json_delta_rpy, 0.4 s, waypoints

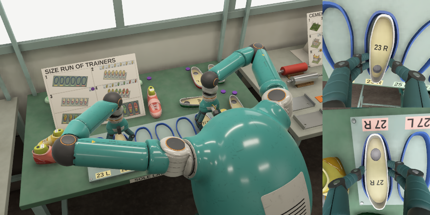R 292 -86 38, -18 4 -98, 24 97 -1, 46, tips 0 -32 145, 12 30 146, -12 32 147. L 396 303 37, -11 3 -99, -18 -98 -1, 38, tips 0 34 145, 12 -21 147, -12 -21 146. Base. Camera -417 561 1015, 64 -36 -67, -51 -86 -2

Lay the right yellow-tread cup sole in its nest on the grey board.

{"right": {"position": {"x": 0.0, "y": 0.2, "z": 0.0}, "rotation": {"roll": 0.4, "pitch": 0.2, "yaw": 0.3}, "grip": 0.42, "thumb": {"thumb_x": 0.0, "thumb_y": -3.9, "thumb_z": 0.3}, "index": {"index_x": 0.0, "index_y": 3.5, "index_z": 0.2}, "middle": {"middle_x": 0.0, "middle_y": 3.8, "middle_z": 0.2}}, "left": {"position": {"x": 0.0, "y": 0.0, "z": 2.0}, "rotation": {"roll": 0.3, "pitch": -0.7, "yaw": 0.0}, "grip": 0.49, "thumb": {"thumb_x": 0.0, "thumb_y": 14.0, "thumb_z": -0.2}, "index": {"index_x": 0.0, "index_y": -19.7, "index_z": -0.3}, "middle": {"middle_x": 0.0, "middle_y": -19.5, "middle_z": -0.2}}, "base": {"forward": 0.0, "left": -0.2, "turn_left": 0.0}}
